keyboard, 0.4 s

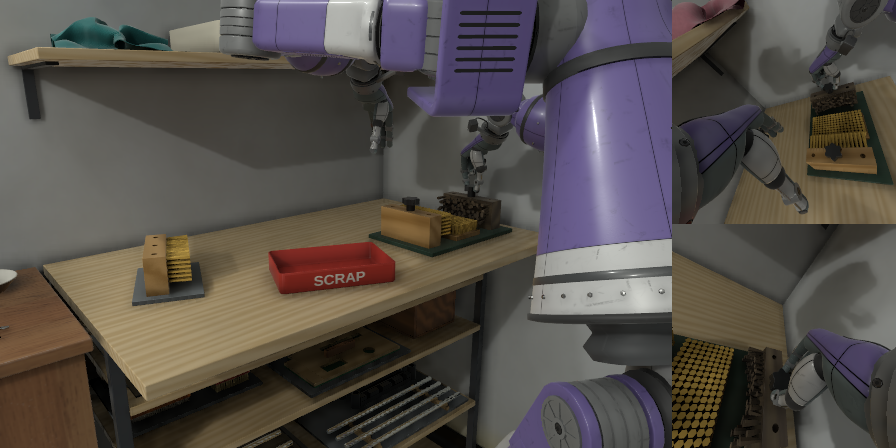R 339 248 1297, 1 100 0, -27 0 96, 17, tips 15 25 124, 14 70 125, 6 44 66, -10 41 57. L 97 128 1156, 0 100 0, -33 0 -94, 96, tips 15 12 123, 21 -106 124, 4 -106 125, -13 -107 122. Base. Camera 1158, 0 26 97, 100 1 0

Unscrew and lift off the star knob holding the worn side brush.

R> r1 q1 x14 thumb -1 -17 5 index -3 17 5
